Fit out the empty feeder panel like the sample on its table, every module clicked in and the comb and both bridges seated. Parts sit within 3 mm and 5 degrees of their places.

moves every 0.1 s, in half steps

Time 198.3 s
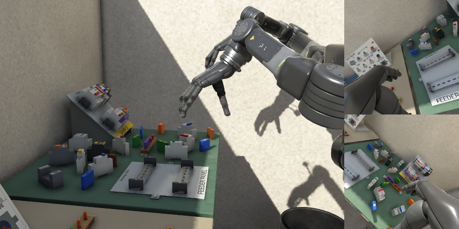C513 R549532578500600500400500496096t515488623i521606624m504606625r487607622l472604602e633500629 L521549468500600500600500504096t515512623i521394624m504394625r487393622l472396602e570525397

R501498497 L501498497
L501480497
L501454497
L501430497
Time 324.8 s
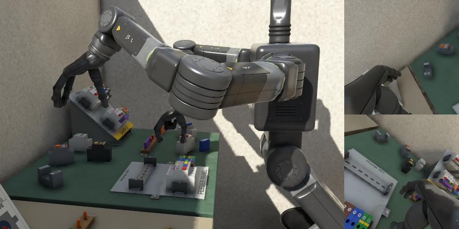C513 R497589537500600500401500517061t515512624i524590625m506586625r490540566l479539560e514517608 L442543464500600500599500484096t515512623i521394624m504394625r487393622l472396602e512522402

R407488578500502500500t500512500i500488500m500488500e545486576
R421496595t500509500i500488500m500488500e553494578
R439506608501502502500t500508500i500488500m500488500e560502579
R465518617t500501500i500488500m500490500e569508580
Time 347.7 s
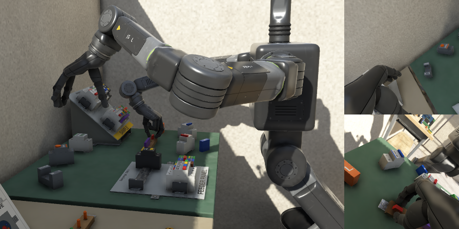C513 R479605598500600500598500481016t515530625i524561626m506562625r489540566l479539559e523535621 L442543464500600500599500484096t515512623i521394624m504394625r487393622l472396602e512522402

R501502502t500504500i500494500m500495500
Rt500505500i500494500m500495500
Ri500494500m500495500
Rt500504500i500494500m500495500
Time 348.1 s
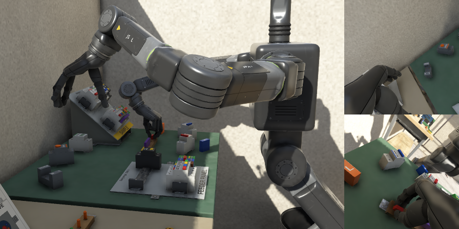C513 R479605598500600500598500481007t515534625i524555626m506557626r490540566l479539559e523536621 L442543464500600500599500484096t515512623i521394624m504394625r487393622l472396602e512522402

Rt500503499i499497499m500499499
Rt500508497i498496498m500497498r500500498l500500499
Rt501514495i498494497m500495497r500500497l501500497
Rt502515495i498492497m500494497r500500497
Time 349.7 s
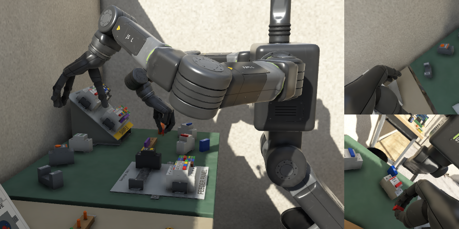C513 R493589562500600501598500481004t515536624i524554626m506556625r490542556l478542551e520528618 L442543464500600500599500484096t515512623i521394624m504394625r487393622l472396602e512522402

R548486384e472500455
R548486384e468502446
R547486386e468502440
R548486384498502501500e468500431
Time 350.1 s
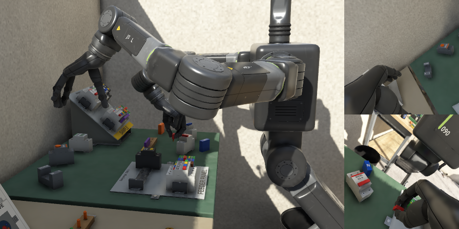C513 R503586538500600501598500481004t515536624i523554626m506556625r490543556l478542551e513528607 L442543464500600500599500484096t515512623i521394624m504394625r487393622l472396602e512522402

R548488388e471500427
R546490394e473502427
R539502412e479508435
R525518442e488514451
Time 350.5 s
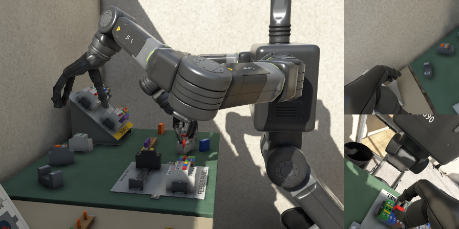C513 R511586517500600501598500480004t515536624i523554626m506556625r490543556l478542551e508529592 L442543464500600500599500484096t515512623i521394624m504394625r487393622l472396602e512522402

R515522470
R507514491
hold
hold
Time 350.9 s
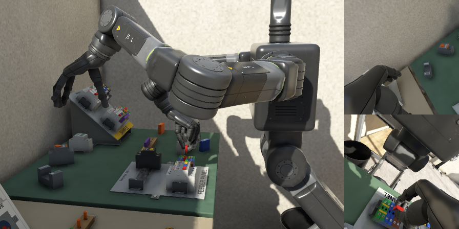C513 R512589514500600500598500480004t515536624i523554626m506556625r490543556l478542551e507531588 L442543464500600500599500484096t515512623i521394624m504394625r487393622l472396602e512522402

hold
R499500503496500491500
R498504505492500482500
R498514505494498485500
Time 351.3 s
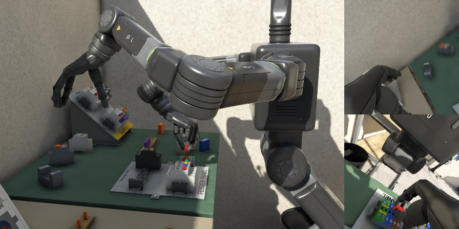C513 R512590514508600497598492480004t515536624i523554626m506556625r490543556l478542551e507534589 L442543464500600500599500484096t515512623i521394624m504394625r487393622l472396602e512522402

R501522502
R502522499
R503520497
R501516497
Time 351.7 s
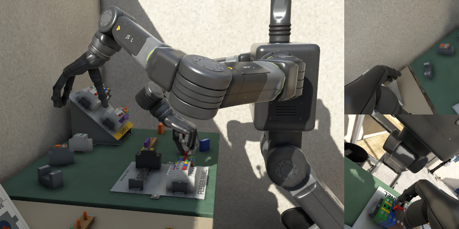C513 R512594514509600497598491481004t515536624i523554626m506556625r490543556l478542551e508537588 L442543464500600500599500484096t515512623i521394624m504394625r487393622l472396602e512522402

R502512499
R503510501
R503508501
R503504501
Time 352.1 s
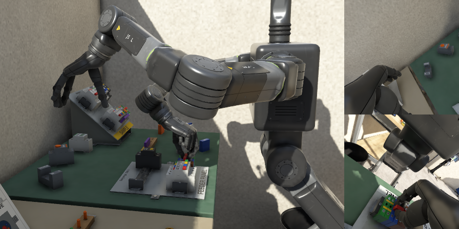C513 R512596514509600497598491481004t515536624i524554626m506556625r490543556l478542551e508539587 L442543464500600500599500484096t515512623i521394624m504394625r487393622l472396602e512522402

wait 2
Rt501507498i499495498m500497499
Rt501500500i500499500m500499500
Rt500499500i500501500m500501500
Rt500499500i500502500m500502500
Rt500498500i500502500m500502500
Rt500497500i500503500m500503500
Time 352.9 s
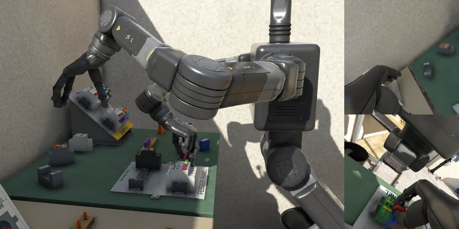C513 R512597514509600497598491481008t515534624i524557626m506558626r490543556l478542551e508539587 L442543464500600500599500484096t515512623i521394624m504394625r487393622l472396602e512522402

Rt500490500i499511499m500508500r500498504l500499503
Rt500482500i500515499m500513500r500499504
Rt500475500i500518500m500516500r500498507l501498506
Rt500470499i500518500m500517500r500500504l501500504
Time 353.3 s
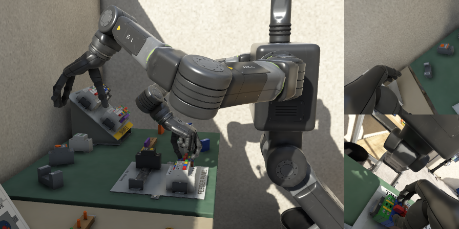C513 R512597514509600497598491481036t515521624i524572626m506571626r490541560l478540554e508539587 L442543464500600500599500484096t515512623i521394624m504394625r487393622l472396602e512522402

Rt501471498i500514500m500514500r500500503
Rt500493500r500500502l500500502
Rt500507501r500500502
Rt500511502
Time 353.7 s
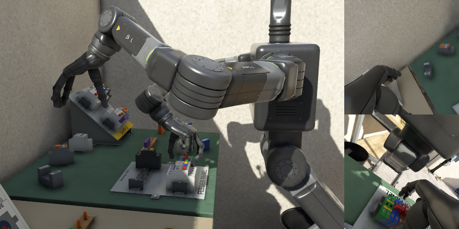C513 R512597514509600497598491481069t515501624i524585626m506585626r490541564l478540558e508539587 L442543464500600500599500484096t515512623i521394624m504394625r487393622l472396602e512522402

Rr500500501l501500501
Rt500503500r500499501
hold
Rr500499501l500499501
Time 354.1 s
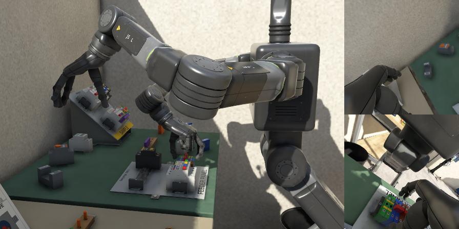C513 R512597514509600497598491481062t515508624i524586626m506585626r490540565l479540559e508539587 L442543464500600500599500484096t515512623i521394624m504394625r487393622l472396602e512522402

R502484506e497482503
R503456512500502500500
R503444538501506502500
R505450578501514502500
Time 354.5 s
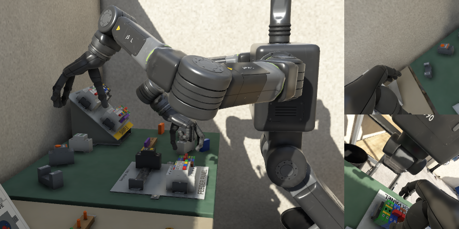C513 R512589519508600497597492478062t515508624i524586626m506585626r490540566l478539560e508534591 L442543464500600500599500484096t515512623i521394624m504394625r487393622l472396602e512522402

R509464613501518502500e538474616
R509476629501520502500e556480626
R509482633502522504500e566478620
R510484631503522503500e576482613
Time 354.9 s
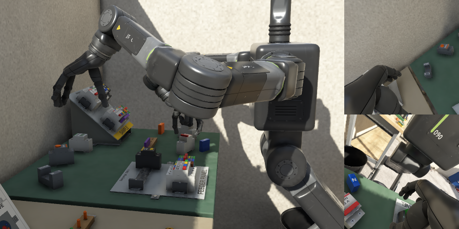C513 R513584546505600496593494463062t515508624i524586626m506585626r490540566l478539560e519529617 L442543464500600500599500484096t515512623i521394624m504394625r487393622l472396602e512522402

R512488630503522501500e585488603
R510492631503520501500e591492592
R509496633503520503500e599492584
R509500633503522503500e597490570
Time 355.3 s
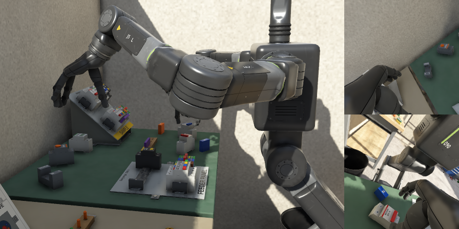C513 R515583573503600497586496449062t515508624i524586626m506585626r490540566l478539560e539527637 L442543464500600500599500484096t515512623i521394624m504394625r487393622l472396602e512522402

R508500631503522503500
R508500631503520503500
R508502627503520501500
R509504618504520500500
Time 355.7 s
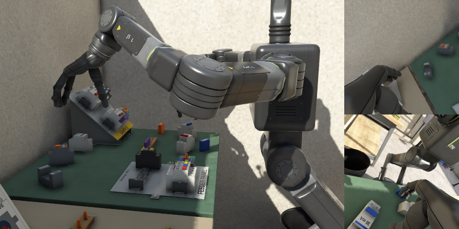C513 R516583601501600498577498436062t515508624i524586626m506585626r490540566l478539560e559527648 L442543464500600500599500484096t515512623i521394624m504394625r487393622l472396602e512522402

R508516595504516500500
R505534559503510501500e527500508
R503536527
R499518509
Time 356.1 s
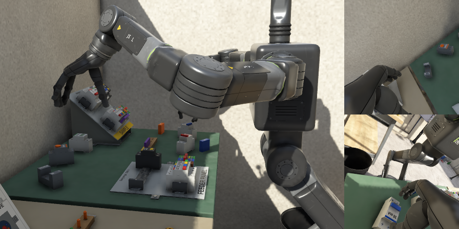C513 R517589612500600499573499432062t515508624i524586626m506585626r490540566l478539560e566527650 L442543464500600500599500484096t515512623i521394624m504394625r487393622l472396602e512522402

R500504500
hold
hold
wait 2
R501498497
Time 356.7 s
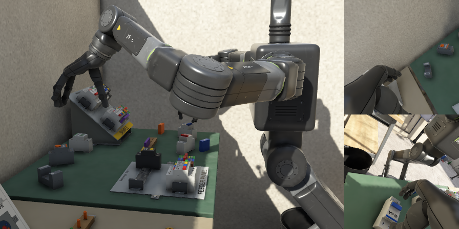C513 R517590612500600500573499432062t515508624i524586626m506585626r490540566l478539560e566527650 L442543464500600500599500484096t515512623i521394624m504394625r487393622l472396602e512522402

hold
R501496497
hold
hold
hold
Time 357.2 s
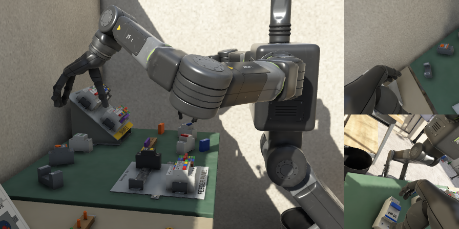C513 R517589612500600500573499432062t515508624i524586626m506585626r490540566l478539560e566527650 L442543464500600500599500484096t515512623i521394624m504394625r487393622l472396602e512522402

R500514500t500505500i500496500m500495500
R501526502501500502500
R503530501t500505500i500496500m500495500
R502524499t500504500i500495500m500495500
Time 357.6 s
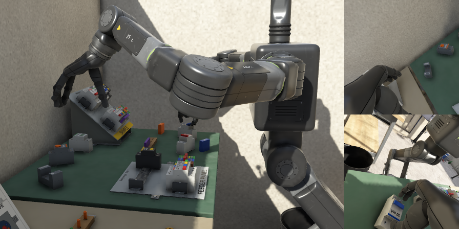C513 R517594612500600500573500432053t515513624i524582626m506580626r490540566l478539560e566528650 L442543464500600500599500484096t515512623i521394624m504394625r487393622l472396602e512522402

R502516499t500504500i500495500m500495500
R502510499t500504500i500495500m500495500
Rt499504500i500494500m500495500
Rt499504500i500494500m500494500
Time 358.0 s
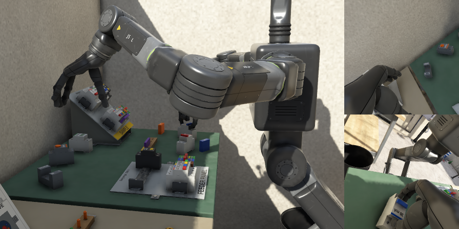C513 R517597612500600500573500432043t515517624i524575626m506575626r490540566l478539560e565529650 L442543464500600500599500484096t515512623i521394624m504394625r487393622l472396602e512522402

Rt500499500i500494500m500500499
Rt500505499i500498499m500497499
Rt501514498i499495499m500494498r500501498l501501498
R500494500t502522496i499492498m500491498r500500497
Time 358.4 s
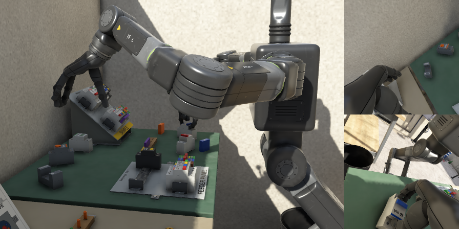C513 R517597612500600500573500432041t515517624i524573625m507573625r490540566l479539559e565529650 L442543464500600500599500484096t515512623i521394624m504394625r487393622l472396602e512522402

R501468497i499491498m499491497r500500497l501501497
R499438492500498500500t501521496i499489498m499489497r500500497
R489422470500494500500r500500497l500500498
R479418441500490500500r500500497l500500498
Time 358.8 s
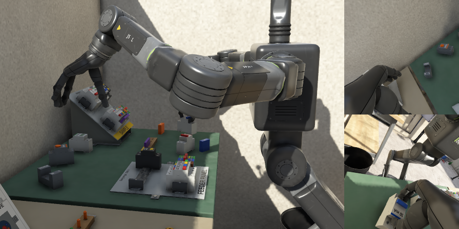C513 R516587610500600500574500433040t515518624i523573625m506573625r490540562l479540556e565527650 L442543464500600500599500484096t515512623i521394624m504394625r487393622l472396602e512522402

R467424412500486500500t501521495r500500497l500500498e432476477
R460436395502482499500e411474464
R457450384502480499500r500501497l500501498e396480449
R456464380500480500500e393486437
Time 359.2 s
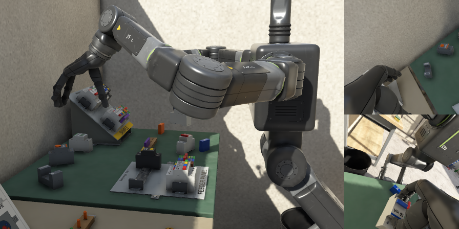C513 R508573589500600501582501443040t515518624i523573626m506573625r490540559l478540554e547523643 L442543464500600500599500484096t515512623i521394624m504394625r487393622l472396602e512522402

R454478376498480501500e395490427
R454490376498480501500r500501499l500501498e399492417
R455494374498478501500e403494404
R454498376500478500500e409502393
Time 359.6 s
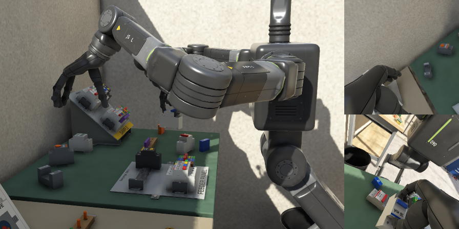C513 R498571563500600500590500456040t515518624i523573626m506573625r490542557l478542551e526521625 L442543464500600500599500484096t515512623i521394624m504394625r487393622l472396602e512522402

R454496376500478500500r500501499e418504383
R454498376499478503500e426500373
R454496376499480503500e442500368
R456498380499480503500e454498361
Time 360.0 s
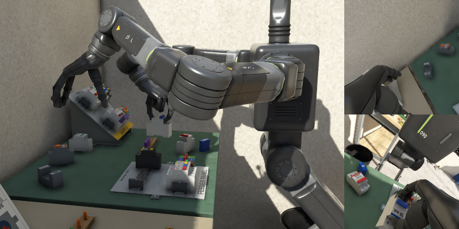C513 R487571537500600501596500470040t515518624i523573626m506573625r490543556l478542551e510521599 L442543464500600500599500484096t515512623i521394624m504394625r487393622l472396602e512522402

R458500385498480501500e468502357
R462508401499482503500e478504362
R475526430499486503500
R487538464
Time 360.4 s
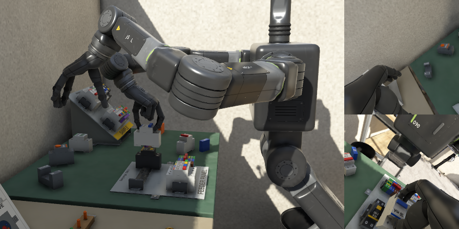C513 R479574515500600500599500483040t515518624i523573626m506573625r490543556l478542551e505523572 L442543463500600500599500484096t515512623i521394624m504394625r487393622l472396602e512522402

R494528492
R499508503
R502498504500498500500
hold
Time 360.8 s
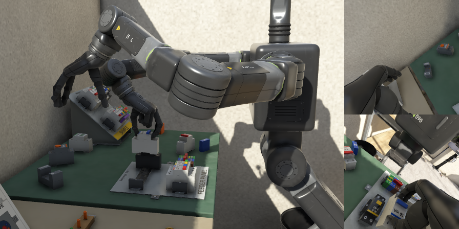C513 R478578514500600500599500484040t515518624i523573626m506573625r490543556l478542551e505525569 L442543464500600500599500484096t515512623i521394624m504394625r487393622l472396602e512522402

hold
hold
hold
hold
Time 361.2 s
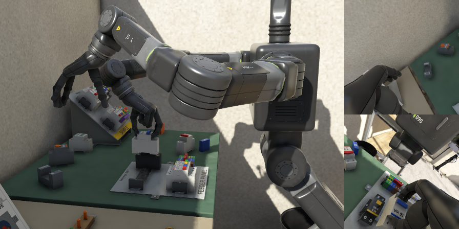C513 R478578514500600500599500484040t515518624i523573626m506573625r490543556l478542551e505525569 L442543464500600500599500484096t515512623i521394624m504394625r487393622l472396602e512522402

R504496505
R504496505
hold
hold
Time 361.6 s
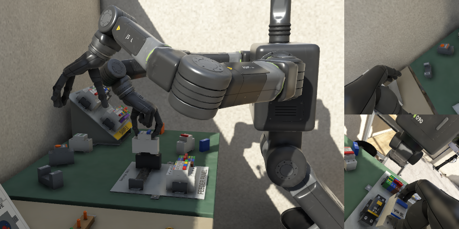C513 R478578514500600500599500484040t515518624i523573626m506573625r490543556l478542551e505525569 L442543464500600500599500484096t515512623i521394624m504394625r487393622l472396602e512522402

R503500503499502503500
R503508503
R503528503
R503550501
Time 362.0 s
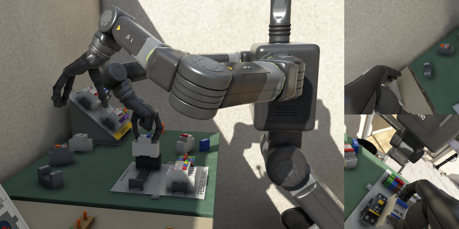C513 R478582514499600500599501483040t515518624i523573626m506573625r490543556l478542551e505527570 L442543464500600500599500484096t515512623i521394624m504394625r487393622l472396602e512522402

R503560501
R503558501e502528490
R503542503e502518495
R502526506e504512498
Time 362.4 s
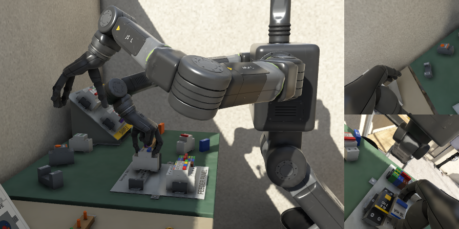C513 R478593514499600500599501483040t515518624i523573626m506573625r490543556l478542551e505533569 L442543464500600500599500484096t515512623i521394624m504394625r487393622l472396602e512522402

R502522506e504512498
R503526503
R503530503
R502538504
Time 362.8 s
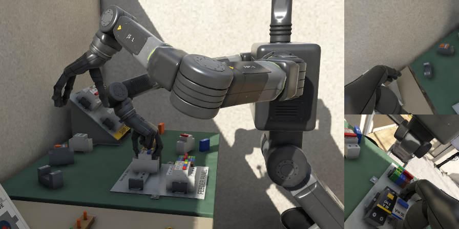C513 R479596515499600499599501483039t515517624i523572625m506572624r490543556l478542551e506535569 L442542464500600500599500484096t515512623i521394624m504394625r487393622l472396602e512522402

R502536504
hold
hold
R500522504
R502512504
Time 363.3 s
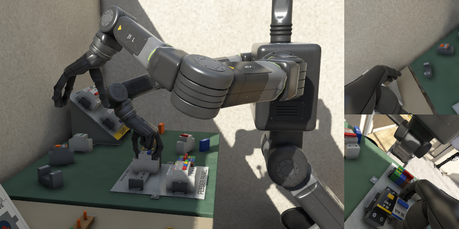C513 R479596515499600500599500483040t515517624i523571625m506571624r490543556l478542551e506535568 L442543464500600500599500484096t515512623i521394624m504394625r487393622l472396602e512522402

R502502504
R503492503
R503490503
hold
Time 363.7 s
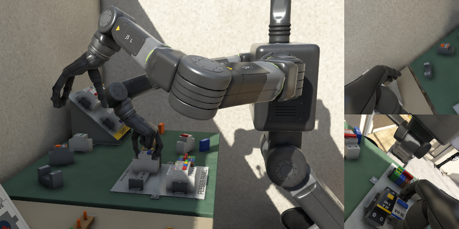C513 R479596515500600500599500483040t515517624i523572625m506572625r490543556l478542551e506535569 L441543464500600500599500484096t515512623i521394624m504394625r487393622l472396602e512522402

hold
hold
hold
Lm500501500
Li498500500m500515500r500508501l500501501
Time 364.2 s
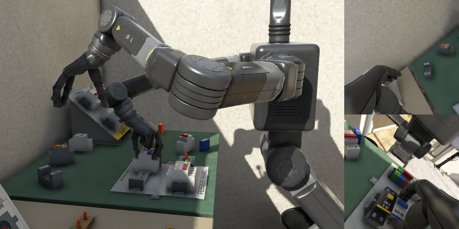C513 R479595515499600500599501483040t515517624i523572625m506572625r490543556l478542551e506535570 L442543464500600500599500484096t515512623i521394624m504394625r487393622l472396602e512522402

Li496500500m500547485r500538496l502520507
Li495500500m501555465r502563471l505552498
Lm502541453r502553450l507562471
Li498500500m502517465r502525452l505540452
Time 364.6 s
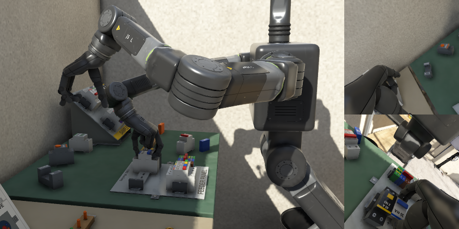C513 R479595515499600500599500483040t515517624i523572625m506572625r490543556l478542551e506535570 L442543464500600500599500484073t515512623i516396624m505452591r489456593l477449599e512522402

Lr501504474l502513464
Ll500500483
Lr500500498
R503496501t501511499i500495499m500495499 L503480503t500497501i500503501m500500499r500500498l501499497
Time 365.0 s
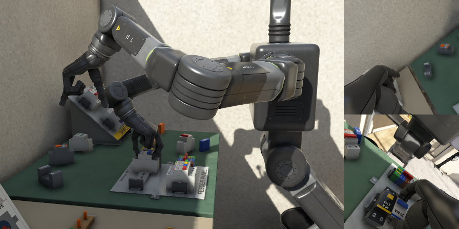C513 R479595515499600500599500483040t515517624i523572625m506572625r490543556l478542551e506535570 L442543464500600500599500484072t515512623i515394624m506457575r490460567l478462561e512522402

R504498500t501500500i500499500m500499500 L503450503t500492502i500508502m500500497r500500497l501499498
Rt500499500i500501500m500501500 L503422503t500497501i500502501m500500499r500500499l500499499
Rt500499500i500502500m500502500 L503408501t500502499i500497499m500500501
Rt500499500i500503500m500503500 L495408509498504501500
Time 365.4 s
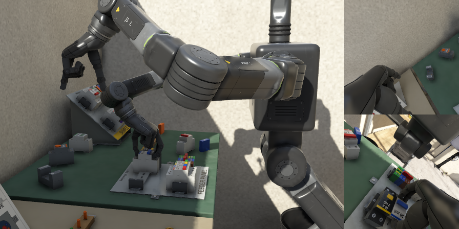C513 R479595515499600500599501483044t515514624i524573626m506573625r490543556l478542551e506535570 L442529464500600500599500484066t515508624i515398625m506457574r490460566l479461559e509517405

Rt500498500i500503500m500503500 L484414518494508502500
R503482503t500496500i500506500m500506500r500500503l500499503 L462450538488516503500
R502454504498502501500t500498500r500499504 L434500560483528505500
R496430517498512501500t500501500r500497504l501498506 L415538575479536507500
